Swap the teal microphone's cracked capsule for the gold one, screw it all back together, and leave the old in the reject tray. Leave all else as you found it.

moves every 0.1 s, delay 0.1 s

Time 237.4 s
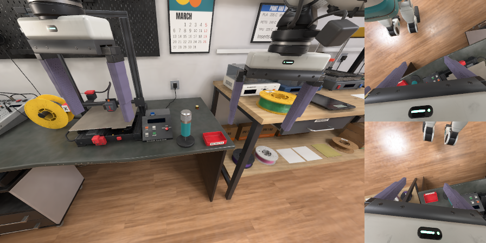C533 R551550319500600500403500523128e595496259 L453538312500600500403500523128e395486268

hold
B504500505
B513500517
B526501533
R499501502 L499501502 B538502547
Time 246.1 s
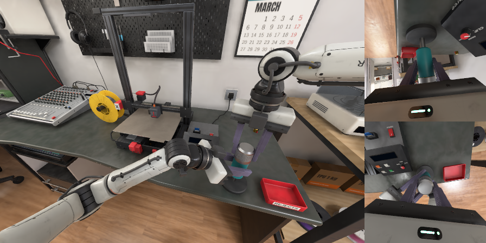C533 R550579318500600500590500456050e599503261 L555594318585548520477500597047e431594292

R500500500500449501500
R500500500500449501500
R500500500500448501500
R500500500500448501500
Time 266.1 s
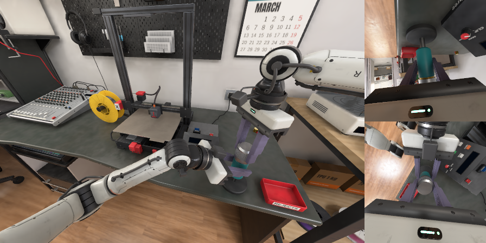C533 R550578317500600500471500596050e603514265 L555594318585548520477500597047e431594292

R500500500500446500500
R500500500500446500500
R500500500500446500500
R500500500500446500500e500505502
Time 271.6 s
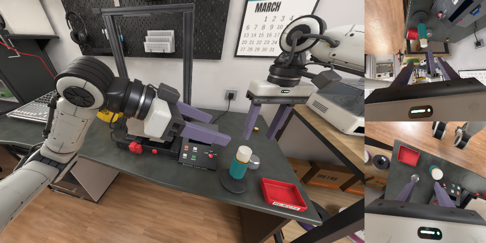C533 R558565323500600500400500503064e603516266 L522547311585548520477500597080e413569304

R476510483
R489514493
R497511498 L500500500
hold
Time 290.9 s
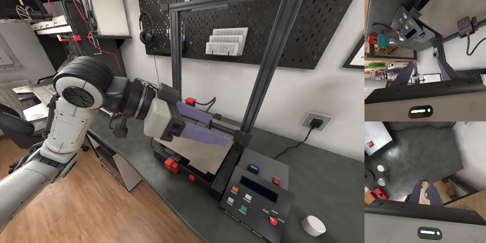C533 R659563304500600500596500529023e623519242 L522547310585548520477500597080e413569304

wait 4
R501501500
hold
hold
hold
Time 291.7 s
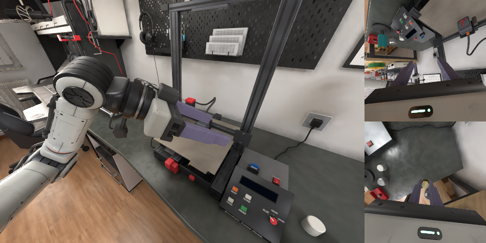C533 R659564304500600500596500529023e623519242 L522547310585548520477500597080e413569304

R486500499500494500500
R470500498500487500500
R456499497501482500500
R446499497500478501500e508501480
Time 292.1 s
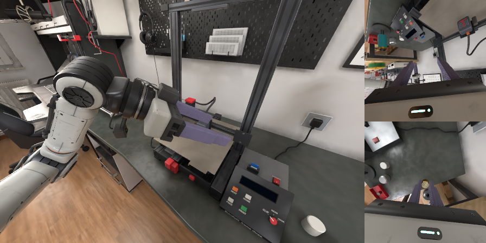C533 R650564304501600500591499541023e625519238 L522547310585548520477500597080e413569304

R440500497500475501500e505499487
R438500497499474502500
R438500496499474502500
R438500496500474501500
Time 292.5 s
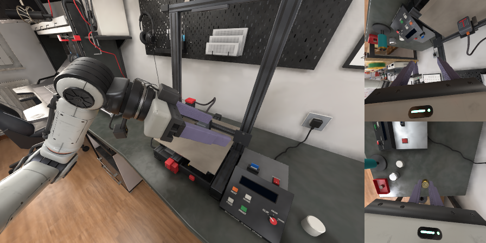C533 R624564303501600500569499572023e628520231 L522547310585548520477500597080e413569304

R438499497500474501500
R438499497499475501500e493492512
R441500497499476501500e492492514
R445500497500477501500e491492515
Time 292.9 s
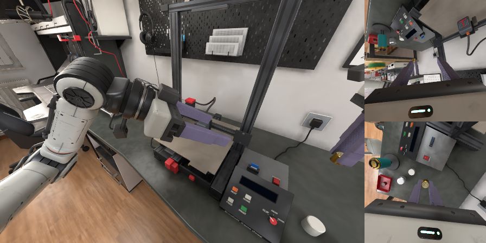C533 R598564301501600500537499593023e626518234 L522547310585548520477500597080e413569304

R457500498500482501500
R471500499500488501500
R485500499500494502500
R495500500500498501500
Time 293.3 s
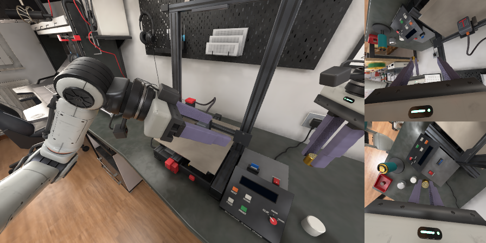C533 R581564300500600501514499599023e623515240 L522547310585548520477500597080e413569304

hold
hold
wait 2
B497500496
B489500484
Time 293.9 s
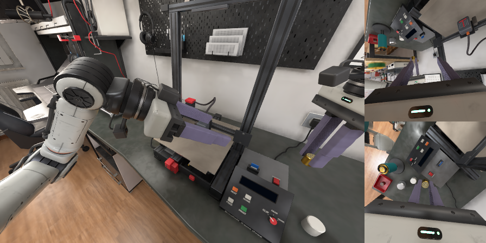C533 R581564301500600501513499599023e623515241 L522547310585548520477500597080e413569304

B478501468
R501499498 L501499498 B468501454
R501499498 B461502443
B456503435
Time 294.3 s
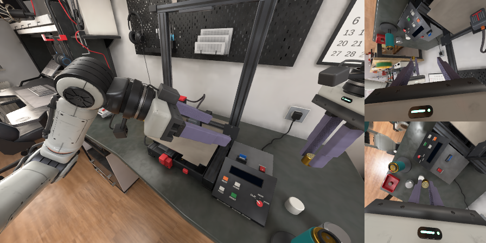C534 R581564300500600500513500599023e623515240 L522547310585548520477500597080e413569303

R500499499 B455503433
B457502436
L500500500 B461502442
R500500501499500500500 B468502453
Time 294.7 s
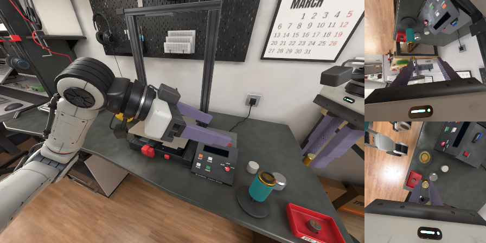C533 R581564300500600501513499599023e623516240 L522547310585548520477500597080e413569304

R499500501 B478501467
B489500483
L499501502
R499501501
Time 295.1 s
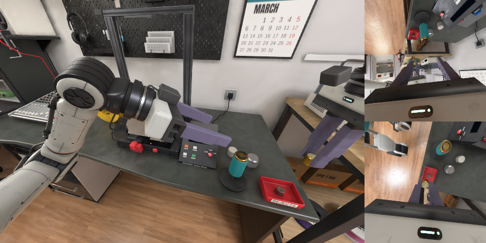C533 R581564301500600501513500599023e623516241 L522547310585548521477499597080e413569304

hold
hold
hold
hold
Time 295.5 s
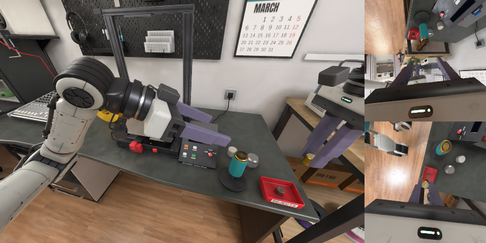C533 R581564300500600500513500599023e623515241 L522547310585548520477500597080e413569304

R486502508500495500500
R472503517500490500500
R461505524500487500500
R456506527500485500500
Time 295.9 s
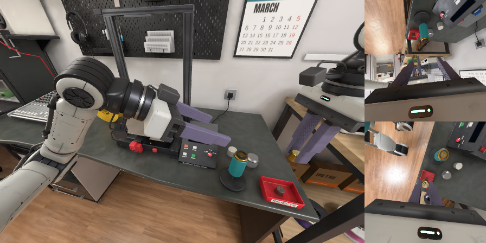C533 R573565305500600499503501600023e619514246 L522547310585548521477500597080e413569304

R455506527501484500500
R458507526501485500500e469497530
R469510519501489501500e477499521
R481514511501493501500
